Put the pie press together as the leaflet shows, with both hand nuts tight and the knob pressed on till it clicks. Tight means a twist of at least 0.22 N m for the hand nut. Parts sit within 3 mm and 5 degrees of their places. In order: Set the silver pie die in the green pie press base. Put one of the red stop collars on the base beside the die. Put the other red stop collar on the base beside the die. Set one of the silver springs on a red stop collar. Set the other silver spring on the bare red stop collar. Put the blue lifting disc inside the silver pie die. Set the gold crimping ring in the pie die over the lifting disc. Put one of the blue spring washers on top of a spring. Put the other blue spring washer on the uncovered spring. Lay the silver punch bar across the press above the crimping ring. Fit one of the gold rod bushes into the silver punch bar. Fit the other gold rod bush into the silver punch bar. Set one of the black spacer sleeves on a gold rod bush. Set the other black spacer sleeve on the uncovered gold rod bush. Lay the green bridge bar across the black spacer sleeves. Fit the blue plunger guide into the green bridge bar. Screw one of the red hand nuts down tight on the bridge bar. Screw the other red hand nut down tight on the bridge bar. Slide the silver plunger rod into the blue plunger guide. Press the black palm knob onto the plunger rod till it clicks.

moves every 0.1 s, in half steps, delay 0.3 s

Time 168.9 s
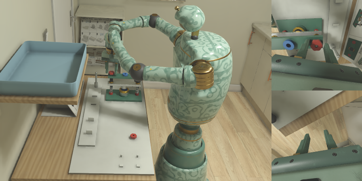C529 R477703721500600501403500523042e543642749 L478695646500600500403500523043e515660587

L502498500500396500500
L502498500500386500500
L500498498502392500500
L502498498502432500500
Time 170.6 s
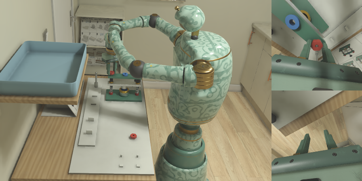C529 R477703721500600501403500523042e543642749 L478695646500600500413500451032e513656585

hold
hold
L500498498500484500514
L500498498500464500511
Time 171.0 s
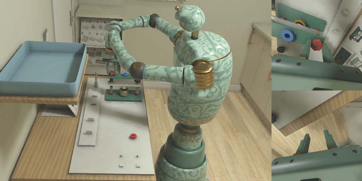C529 R477703721500600501403500523042e543642749 L478695646500600500401500488032e514658586

L500498498500430500500
L502500500500402500500
L502498500500388500500
L502498500500386500500
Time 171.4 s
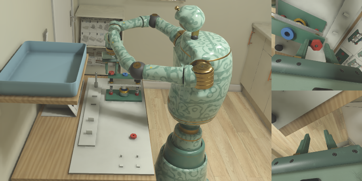C529 R477703721500600501403500523042e543642749 L478695646500600500403500476043e514658586

L502498500500384500500
L502500500500386500500
L502500500500384500500
L500498500500384500500
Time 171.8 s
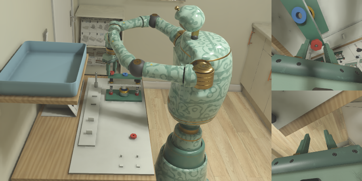C529 R477703721500600501403500523042e543642749 L478695646500600499446500416043e513653585

L502498500500384500500
L502498500500384502500
L502498500500386502500e500470498
L502498500502386500500
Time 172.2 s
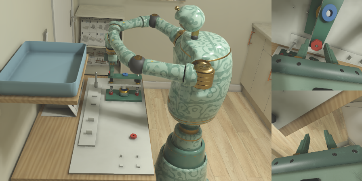C529 R477703721500600501403500523042e543642749 L477695646501600499525499403043e513648584

L502498500502386500500
L502500498500386500500
L502500500500384500500
L502498500500384500500e506470506
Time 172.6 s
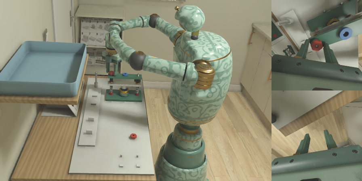C529 R477703721500600501403500523042e543642749 L478695646500600500589500454043e513642583

L500498500500384500500
L500498498500386500500
L502498500502386500500
L502498500502386500500e500496496
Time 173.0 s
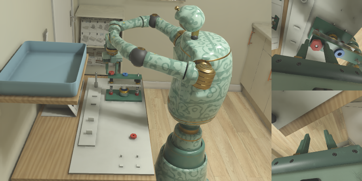C529 R477703721500600501403500523042e543642749 L478695646500600499594500534043e513637583

L502498500500386500500
L500500498500394500500e498504502
L500498500500432500500
L502500498500472500500
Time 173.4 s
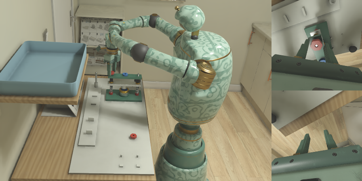C529 R477703721500600501403500523042e543642749 L478695646500600500538500592043e514633584

hold
L500498498500502500479
L500498500
hold
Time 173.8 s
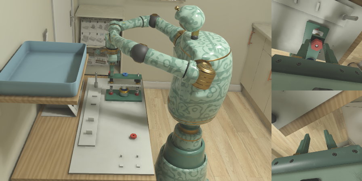C529 R477703721500600501403500523042e543642749 L478695646500600500487500599043e514633584

hold
L500500500500506500500
L500500500500546500500
L500500500500588500500
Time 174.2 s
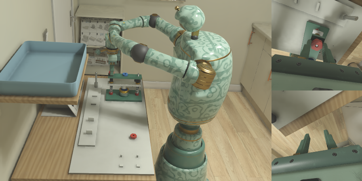C529 R477703721500600501403500523042e543642749 L478695646500600500488500599032e514633584

L500500500500610500500
L500500500500614500500
L500500500500616500500
L500500500500618500500
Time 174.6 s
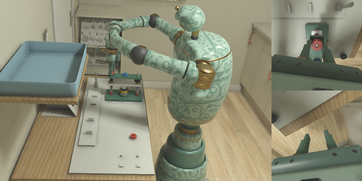C529 R477703721500600501403500523042e543642749 L478695646500600499529500596032e514636584

L500500500500616500500
L500500500500614500500
L500500500500616500500
L502500500500614500500
